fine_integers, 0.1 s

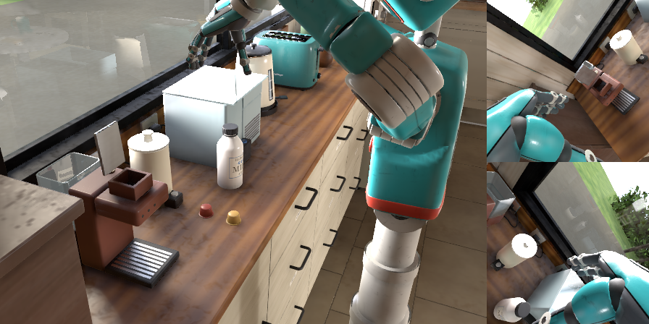R 415 -25 1291, 0 0 -100, 100 0 0, 63, tips 10 -8 81, 14 69 82, 3 70 83, -8 70 80, -19 69 68. L 278 276 1329, 0 0 -100, -100 0 0, 63, tips 10 8 81, 14 -69 82, 3 -70 83, -8 -70 80, -19 -69 68. Camera -13 873 1545, 34 -80 -49, -92 -40 2
41540,-2458,129100,-22185,-22235,39,6340,983,-762,8133,1393,6941,8211,260,6984,8272,-829,7006,8028,-1858,6864,6761,27809,27571,132949,22197,-22181,-12,6340,993,759,8134,1392,-6942,8211,265,-6973,8270,-829,-7025,8021,-1858,-6864,6761

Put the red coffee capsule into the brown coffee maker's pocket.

41587,-2422,126453,-22191,-22234,26,6340,982,-761,8133,1394,6941,8211,259,6984,8273,-830,7005,8029,-1858,6863,6762,27848,27601,130385,22217,-22195,-3,6340,993,758,8134,1392,-6942,8211,265,-6973,8270,-829,-7025,8021,-1858,-6865,6761
